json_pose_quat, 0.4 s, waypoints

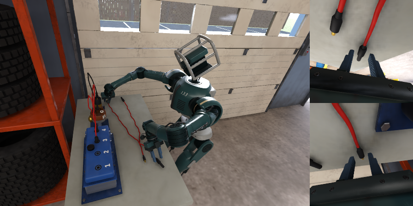R 555 -491 31, 8 -53 -85, 99 16 -1, 34. L 320 228 31, -18 50 -85, -94 -34 0, 38. Base. Camera 603 813 839, -31 -78 -54, -95 31 8
{"right": {"position": [0.555, -0.491, 0.031], "rotation": [0.209, 0.622, 0.732, -0.181], "gripper": 0.034}, "left": {"position": [0.320, 0.228, 0.031], "rotation": [0.158, -0.786, 0.553, 0.226], "gripper": 0.038}, "base": [0.000, 0.000, 0.000]}

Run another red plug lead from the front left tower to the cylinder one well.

{"right": {"position": [0.555, -0.491, 0.012], "rotation": [0.210, 0.619, 0.735, -0.181]}, "left": {"position": [0.320, 0.229, 0.013], "rotation": [0.158, -0.786, 0.554, 0.226]}}
